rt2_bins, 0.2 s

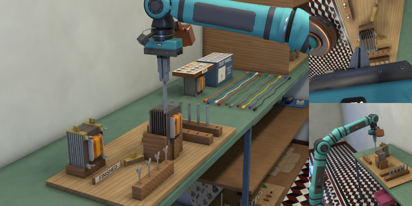R 752 196 309, 0 -3 -100, 99 15 0, 3. Base. Camera -61 1214 653, 61 -73 -31, -77 -64 -3

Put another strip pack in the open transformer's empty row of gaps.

0 128 127 114 128 128 128 255 128 128 128
